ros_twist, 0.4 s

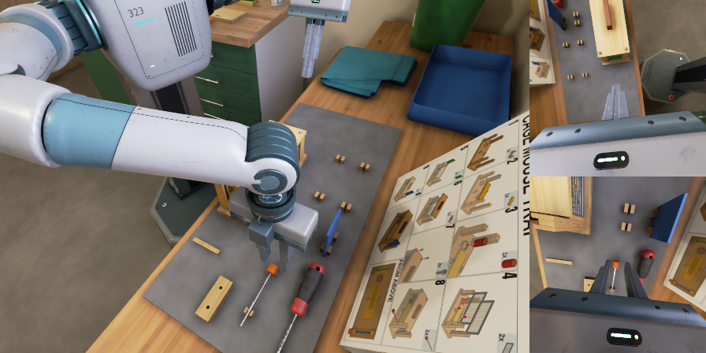R 713 -132 862, 1 -2 -100, 93 36 1, 32. L 437 213 996, 12 -32 -94, -93 -36 0, 0. Base. Camera 904 -270 1362, -55 38 -75, 63 78 -7

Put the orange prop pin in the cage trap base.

right_twist: {linear: {x: -0.001, y: 0.002, z: 0.000}, angular: {x: 0.00, y: 0.00, z: 0.00}}
right_gripper: {position: 0.032}
left_twist: {linear: {x: 0.000, y: 0.001, z: -0.001}, angular: {x: 0.00, y: 0.00, z: 0.00}}
left_gripper: {position: 0.000}
cmd_vel: {linear: {x: 0.000, y: 0.000}, angular: {z: 0.000}}
